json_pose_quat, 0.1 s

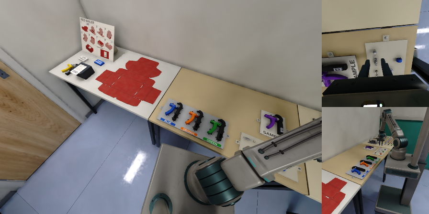R 341 -485 896, -1 -1 -100, -98 18 1, 32. Base. Camera -9 170 1563, 53 16 -84, 29 -96 0
{"arm": {"position": [0.341, -0.485, 0.896], "rotation": [0.005, 0.640, -0.769, 0.000], "gripper": 0.032}, "base": [0.000, 0.000, 0.000]}

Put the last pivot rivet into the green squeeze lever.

{"arm": {"position": [0.339, -0.502, 0.881], "rotation": [0.008, 0.640, -0.769, 0.000]}}
